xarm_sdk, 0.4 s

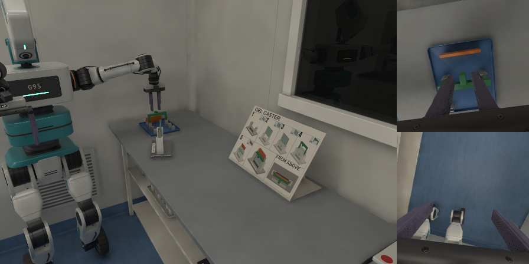R 417 -141 267, 0 0 -100, 0 -100 0, 128. L -44 690 122, 0 0 -100, 16 99 0, 38. Base. Camera 1503 -195 685, -72 58 -38, 63 78 0
right.set_servo_cartesian([417.2, -140.9, 267.0, -180.0, 0.0, 0.0])
right.set_gripper_position(850)
left.set_servo_cartesian([-44.3, 690.3, 122.3, 180.0, -0.2, 171.0])
left.set_gripper_position(251)
base.move(0.0, 0.0, 0.0)

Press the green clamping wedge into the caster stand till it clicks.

right.set_servo_cartesian([417.1, -140.8, 267.1, -180.0, 0.0, 0.0])
left.set_servo_cartesian([-44.4, 690.1, 95.0, 179.9, -0.2, 171.0])
